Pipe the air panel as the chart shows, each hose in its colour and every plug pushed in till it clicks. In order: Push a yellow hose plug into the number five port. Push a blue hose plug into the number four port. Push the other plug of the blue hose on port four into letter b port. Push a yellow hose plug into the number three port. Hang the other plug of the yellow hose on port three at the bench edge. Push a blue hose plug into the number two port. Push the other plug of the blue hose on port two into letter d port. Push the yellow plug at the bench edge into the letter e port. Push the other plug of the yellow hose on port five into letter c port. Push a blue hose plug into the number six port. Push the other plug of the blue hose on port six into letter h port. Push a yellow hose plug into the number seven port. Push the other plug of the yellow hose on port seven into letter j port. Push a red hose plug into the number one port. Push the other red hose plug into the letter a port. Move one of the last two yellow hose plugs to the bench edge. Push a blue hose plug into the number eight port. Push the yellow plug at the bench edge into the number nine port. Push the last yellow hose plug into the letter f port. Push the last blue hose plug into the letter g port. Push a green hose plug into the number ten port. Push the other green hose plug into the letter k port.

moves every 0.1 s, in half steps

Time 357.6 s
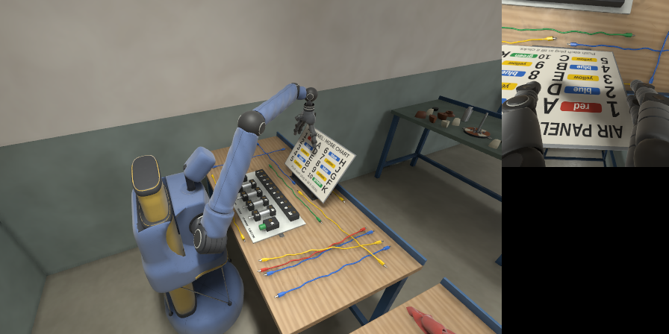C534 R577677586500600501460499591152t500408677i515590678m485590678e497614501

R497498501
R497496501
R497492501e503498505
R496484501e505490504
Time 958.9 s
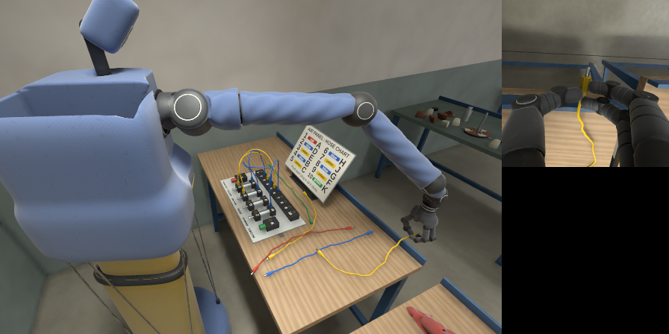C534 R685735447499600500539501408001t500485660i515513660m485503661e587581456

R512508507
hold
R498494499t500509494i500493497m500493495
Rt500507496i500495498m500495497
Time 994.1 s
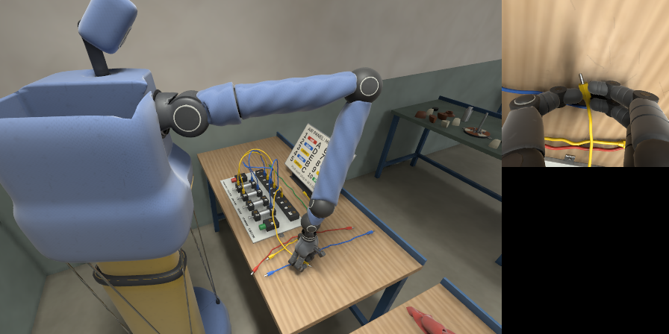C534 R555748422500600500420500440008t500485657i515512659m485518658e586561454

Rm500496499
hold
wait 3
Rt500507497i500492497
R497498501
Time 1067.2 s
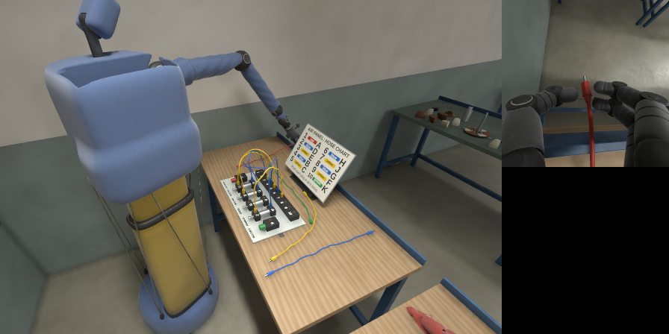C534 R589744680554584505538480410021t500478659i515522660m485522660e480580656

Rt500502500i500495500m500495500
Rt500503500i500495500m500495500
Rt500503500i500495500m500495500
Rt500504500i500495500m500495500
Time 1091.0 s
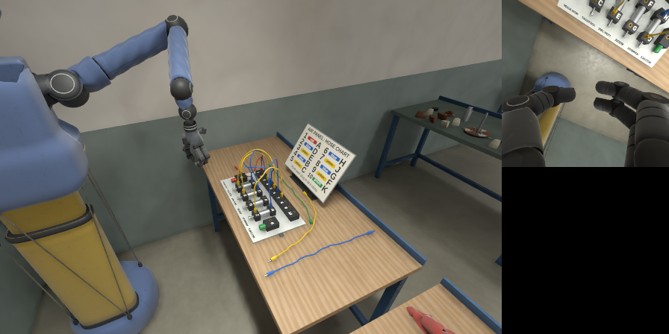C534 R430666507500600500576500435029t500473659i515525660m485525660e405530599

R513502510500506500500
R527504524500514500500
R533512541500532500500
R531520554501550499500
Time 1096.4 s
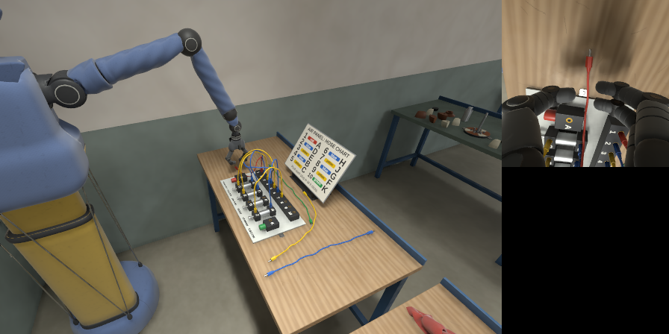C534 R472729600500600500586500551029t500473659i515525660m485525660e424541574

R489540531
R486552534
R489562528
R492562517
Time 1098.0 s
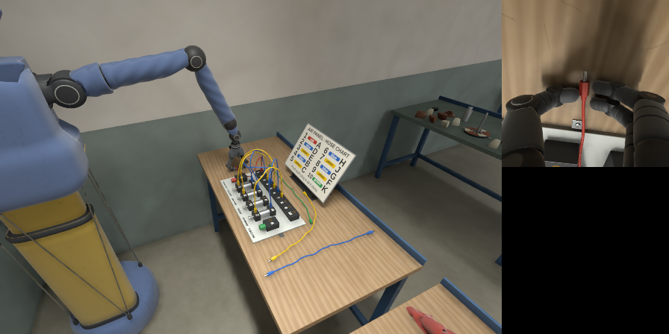C534 R470747607500600500586500551018t500479658i515519660m485518660e426560577

Rt500503500i500496500m500495500
Rt500504500i500496500m500495500
Ri500496500m500495500
Rt500498501i500501501m500495501
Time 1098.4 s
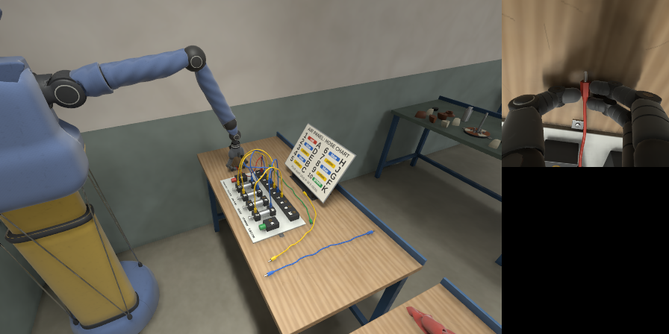C534 R470747607500600500586500551010t500482658i515515660m485513660e426560577

Rm500495500
Rt500501500i500499500m500499500
R496498496t500505498i500496499m500498498
R496492496t500509496i500493497m500495497
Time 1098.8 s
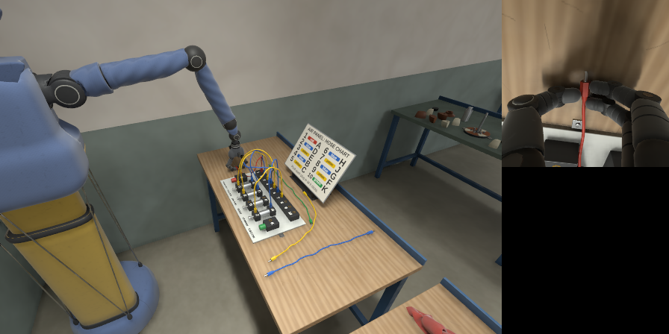C534 R470747607500600500586500551009t500482658i515515660m485511660e426560577

R497484497t500510496i500492497m500493497
R497478497t500509496m500493497
R497482497
Ri500492497m500492496
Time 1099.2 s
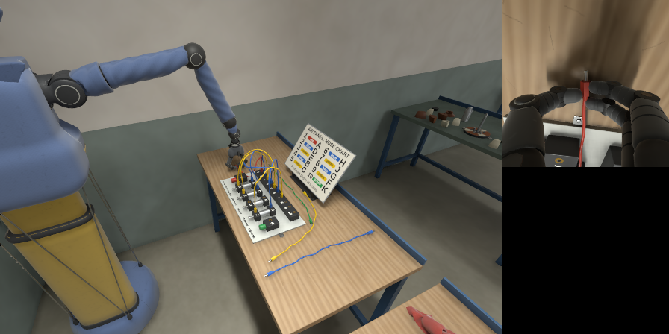C534 R470744607500600500586500551007t500484658i515514660m485511660e426557577

R500496497t500509496
hold
hold
Rt500506497i500494497m500494497
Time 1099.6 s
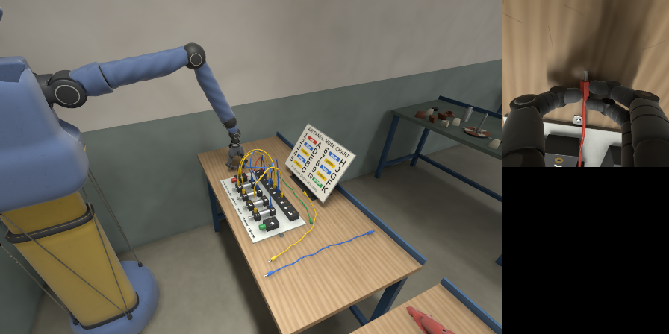C534 R470744607500600500586500551006t500484658i515514660m485511661e426557577

R497486497501500501500t500503498i500496498m500496498
R494470497
R491448497500494500500
R486430497500486500500
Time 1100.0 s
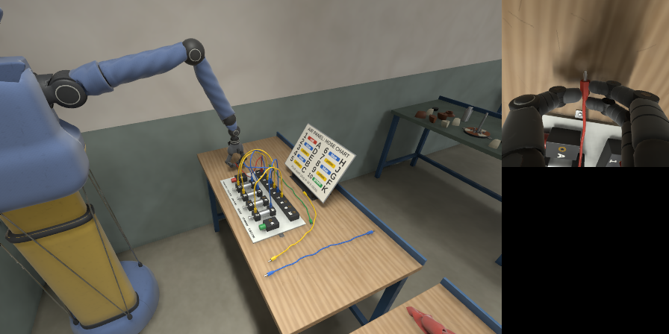C534 R469737607500600500585500553007t500483658i515514660m485511661e425552576

R475414494500476500500
R458404492500468500500
R436412488499462501500
R416434485499458501500
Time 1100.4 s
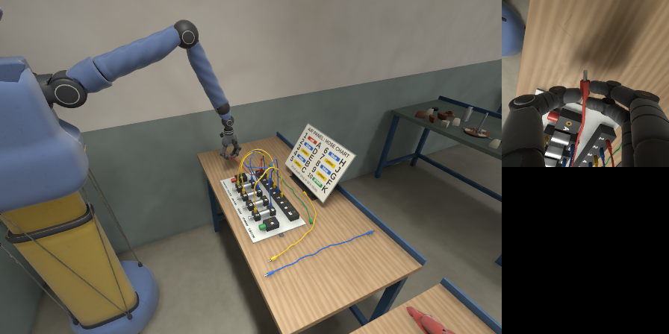C534 R459720605500600500570499572007t500483658i515514660m485511661e421533574

R402468482499456501500
R398498478499454501500e487488518
R398522478500454503500e493510524
R401536478500454503500
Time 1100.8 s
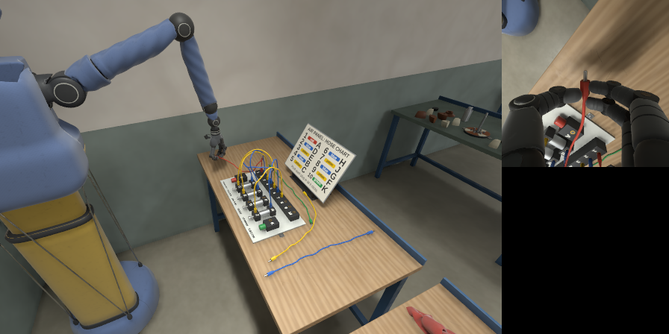C534 R441719602500600500546499589007t500483658i515514660m485511661e417526576

R404548478499454501500
R408554479499454501500
R412562478499458501500
R414570482501462501500t500505498m500495497
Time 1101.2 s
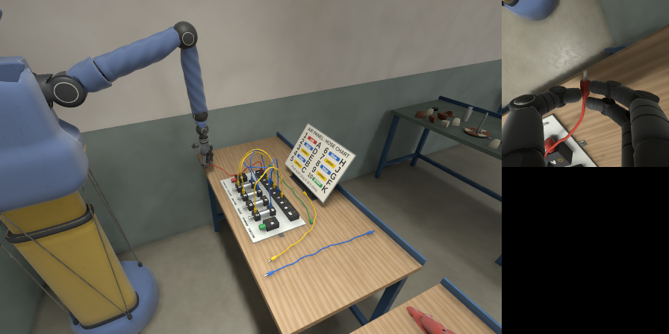C534 R419733597500600500512500599007t500483658i515514660m485511661e419535580

R422570485501466501500
R433562488500474500500t500506497i500495497m500494497
R449548492500484500500
R460536495500492500500
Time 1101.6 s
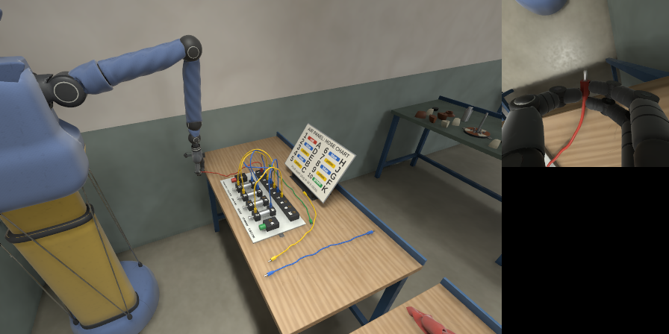C534 R408745596499600500496500600007t500483658i515514660m485511661e422549582

R476520496t500504499i500496499m500496498
R489506497
hold
Rt500504498
hold
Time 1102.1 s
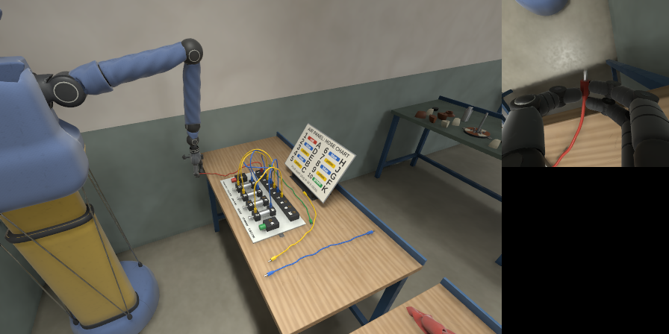C534 R405748595499600500495500600007t500483659i515514661m485511661e423553582

R499498499501500499500t500503498i500498498m500498498
Rt500498499i500503499m500504499
Rt500492501i500509499m500511499
Rt500490502i500511500m500513500
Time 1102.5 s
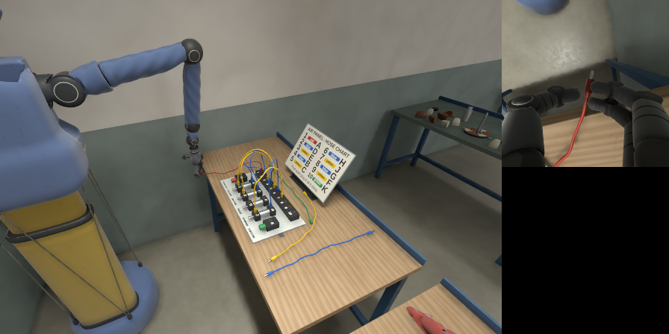C534 R405748595500600500495500600018t500478659i515519660m485518660e423553582

Rt500492500i500509500m500510500
hold
Rt500499499
hold
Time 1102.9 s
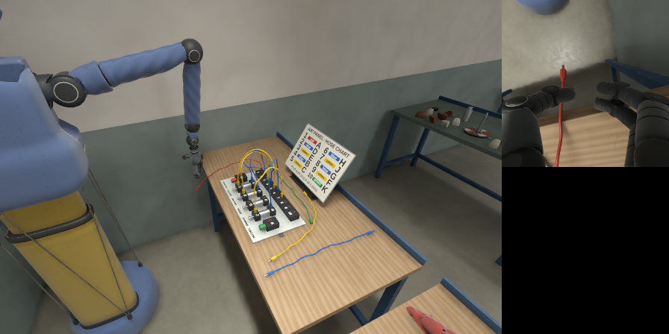C534 R405748595500600500495500600031t500473659i515526660m485525660e423553582

hold
hold
hold
hold
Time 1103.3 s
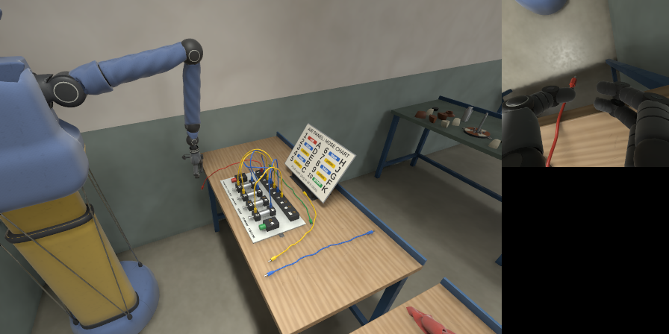C534 R405748595500600500495500600031t500473659i515526660m485525660e423553582

hold
hold
hold
hold
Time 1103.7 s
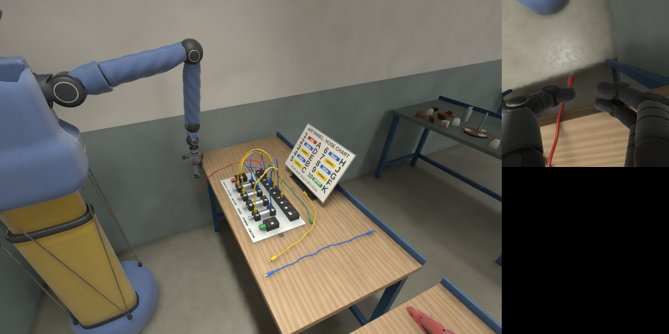C534 R405748595500600500495500600031t500473659i515526660m485525660e423553582

R499490499
R500480500
R504468507
R509458517
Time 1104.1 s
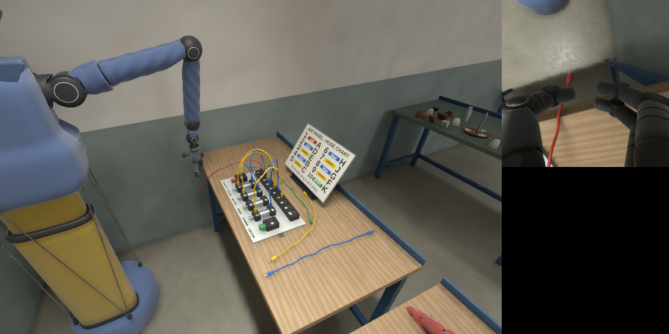C534 R405744597500600500495500600031t500473659i515526660m485525660e422550582

R517460528
R526470537
R528482534
R524490527
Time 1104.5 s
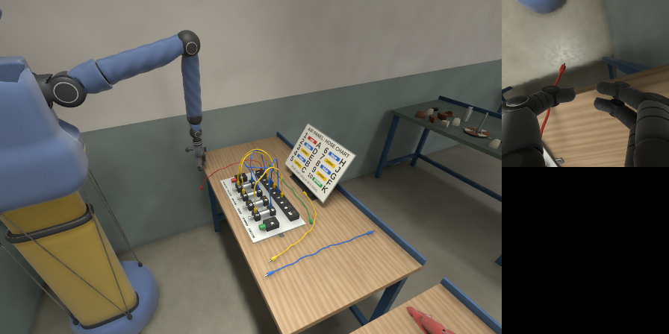C534 R410738604500600500495500600031t500473659i515526660m485525660e421544581

R514496514
R506496503
R500496497
hold
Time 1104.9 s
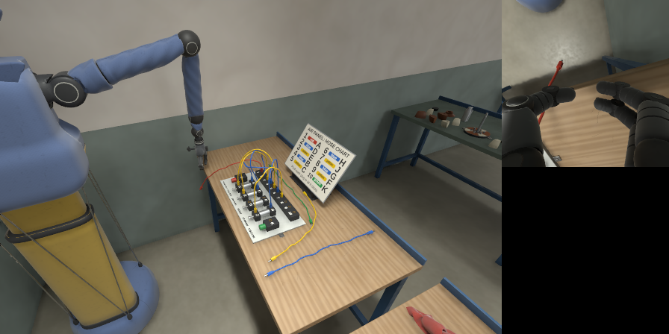C534 R412738605500600500495500600031t500473659i515526660m485525660e421544581

hold
hold
hold
hold
R500498497
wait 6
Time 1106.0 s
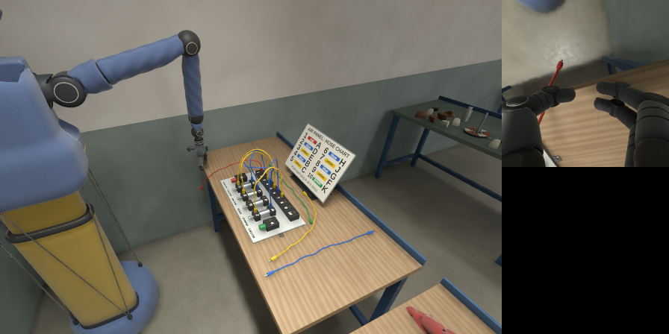C534 R412738605500600500495500600031t500473659i515526660m485525660e421544581

R489500483
R476504465503500500500
R462514445508498497500
R456522434514498494500
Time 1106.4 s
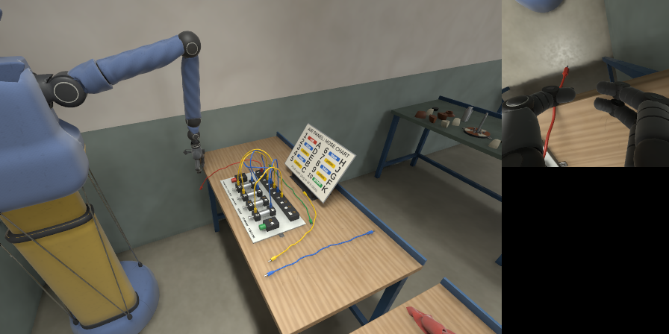C534 R406741598501600504494496600031t500473659i515526660m485525660e421545581

R454536432518496493500
R461548437521496493500
R467564445521496493500
R480572455523498491500
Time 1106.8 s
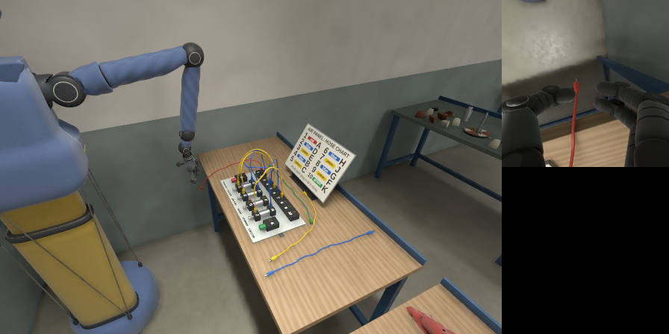C534 R399752586506598517491483598031t500473659i515526660m485525660e424557581

R494580469520498491500
R508580480517498491500
R518562493511498494500
R524540498
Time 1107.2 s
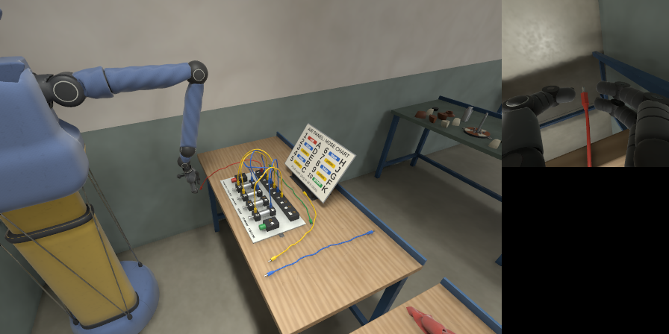C534 R402767584510596527489474596031t500473659i515526660m485525660e426578580

R517518503
hold
hold
hold
hold
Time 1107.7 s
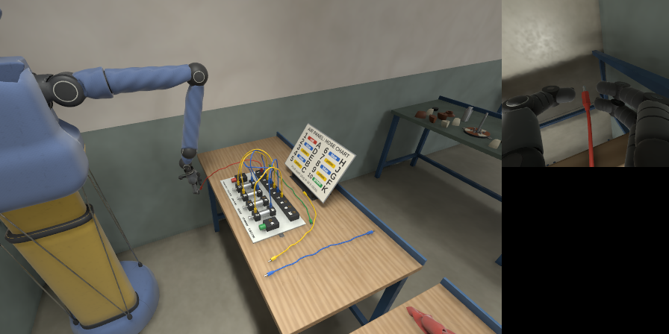C534 R403768584510596527489474596031t500473659i515526660m485525660e426580579

hold
R500498500
hold
R500496500
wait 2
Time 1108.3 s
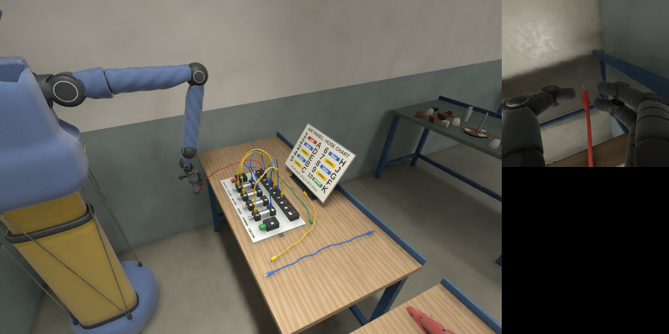C534 R403768584510596527489474596031t500473659i515526660m485525660e426580579

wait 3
R514504503501500496500
R528508506501502493500
R531510505501502493500
R521506504
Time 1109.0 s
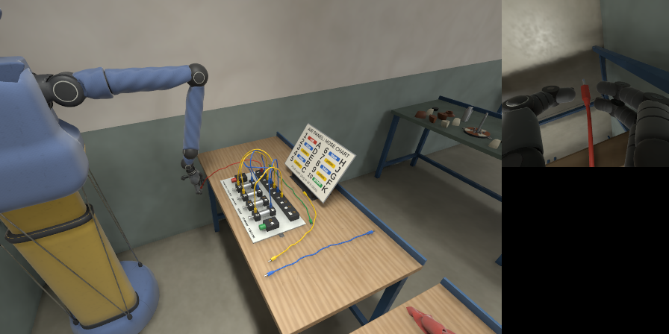C534 R407770585513595528489474596031t500473659i515526660m485525660e426581579

R510502501
R503498500
hold
hold
Rt500505500i500496500m500496500
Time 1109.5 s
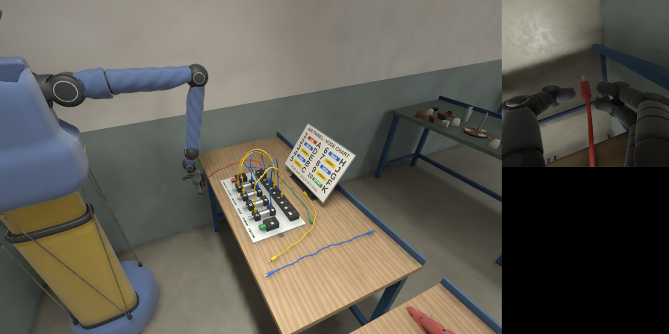C534 R410771586514595528489474596031t500473659i515526660m485525660e426581579

Rt500506500i500495500m500495500
Ri500495500m500495500
Rt500503500i500495500m500495500
Rt500502500i500495500m500495500
